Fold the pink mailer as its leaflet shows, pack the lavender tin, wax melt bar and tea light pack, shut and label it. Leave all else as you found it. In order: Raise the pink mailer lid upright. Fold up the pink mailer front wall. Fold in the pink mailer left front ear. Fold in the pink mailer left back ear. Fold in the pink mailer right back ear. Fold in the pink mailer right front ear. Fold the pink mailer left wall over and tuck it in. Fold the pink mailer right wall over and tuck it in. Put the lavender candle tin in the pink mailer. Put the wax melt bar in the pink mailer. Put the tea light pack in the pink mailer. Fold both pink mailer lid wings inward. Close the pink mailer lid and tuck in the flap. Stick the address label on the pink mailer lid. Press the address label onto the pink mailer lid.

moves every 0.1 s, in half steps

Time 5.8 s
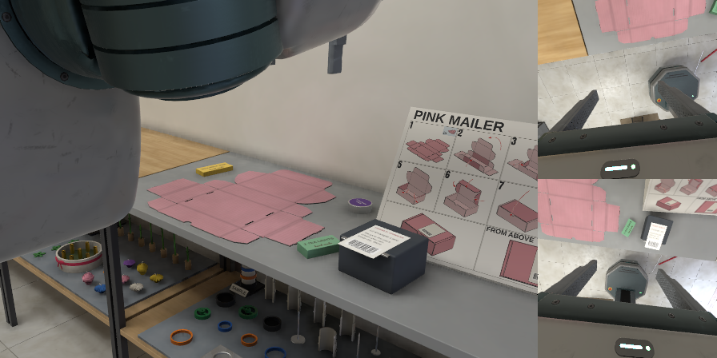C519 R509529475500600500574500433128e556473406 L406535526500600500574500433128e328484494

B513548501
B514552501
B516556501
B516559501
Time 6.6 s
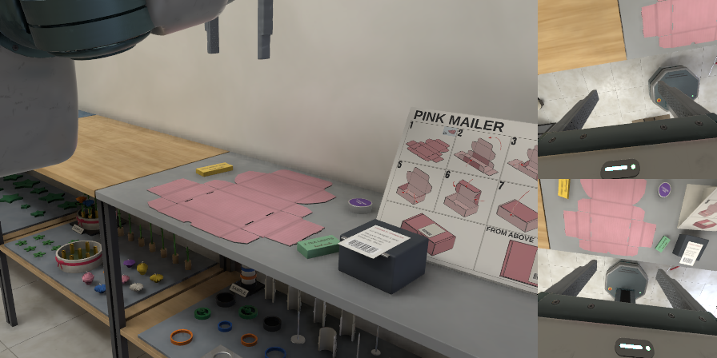C519 R480529519500600500575500434128e528473450 L376535570500600500575500433128e299484537

B516558501
B515555502
B514551501
B513547501
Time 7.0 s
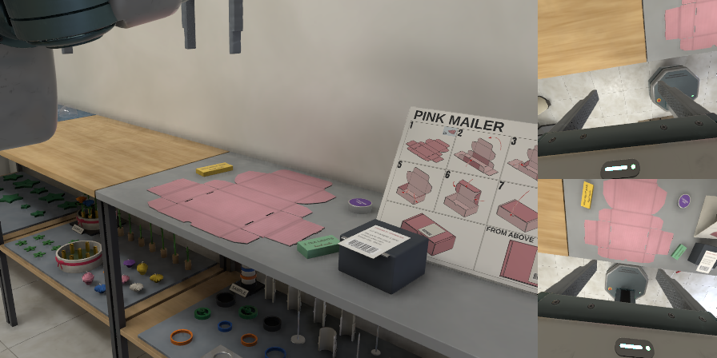C519 R466529541500600499575500434128e514473472 L362535591500600500575500434128e285484558

B512541501
B510535501
B508529500
B506522500
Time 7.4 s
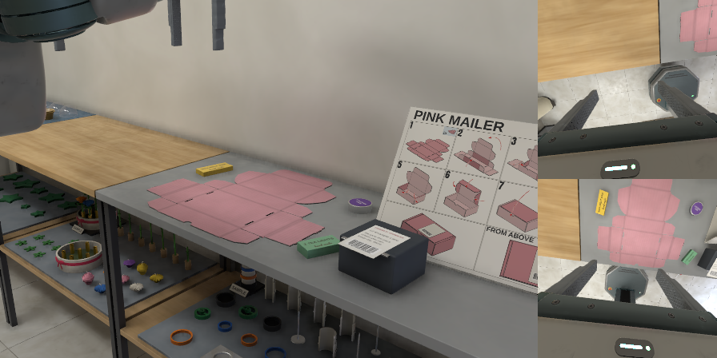C519 R456529556500600499575499434128e505473486 L352535605500600500575500434128e276484572

B504513500
B501506500
hold
hold
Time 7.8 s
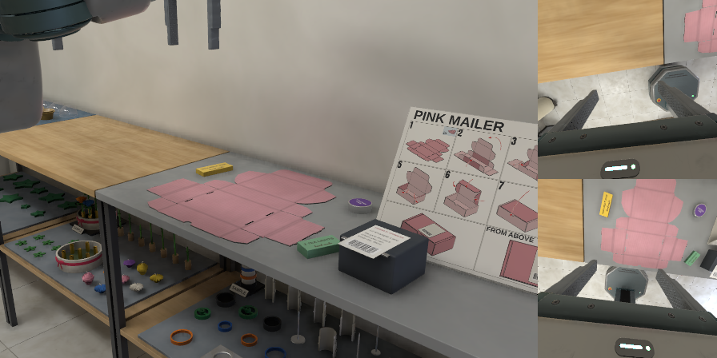C519 R454529558500600500575500434128e503473489 L350535608500600500575500434128e274484576

hold
hold
R529502514501500498485 L531500533502500501486
R562506522501500498473 L566498563502500501472
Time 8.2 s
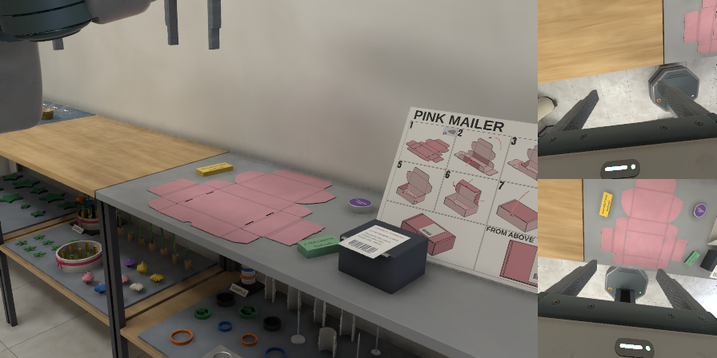C519 R455529558500600500575500434128e503474489 L351535608500600500575500434128e275483576

R584524518501500496500 L594496582504500501500
R586548502501500496490 L603496587504500499485
R574564486502500494500 L604500585506500500500
R564570475502500494490 L603506581507500498486
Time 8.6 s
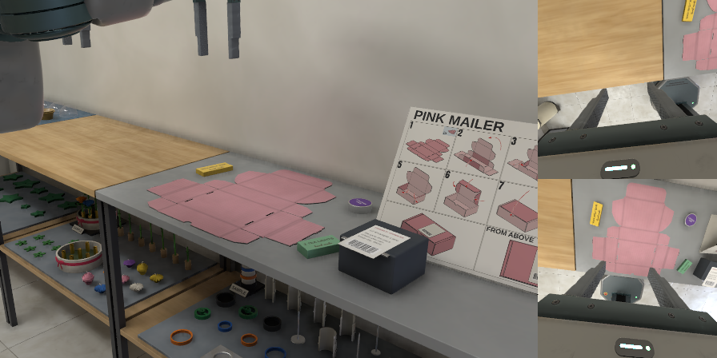C519 R470536561502600500575498434091e508478486 L368535625499600501575501434084e293472585

R556572469 L608522563507500498500
R554576467501500496491 L611538543507500498489
R555578465501500496500 L612558515508500500500
R555578465501500496491 L606570489508500500493
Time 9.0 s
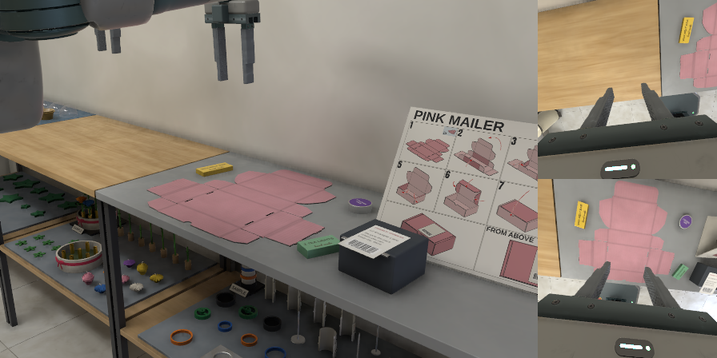C519 R480550556505600500575496434072e515486479 L387542635500600504575503434059e312470592

R553578464501500496500 L596582463e579516523
R553578464501500496491 L588586449505500497492e570518518
R553578464501500496500 L582588441505500497500e570520516
R553578464501500496491 L580588438505500497493e575522515
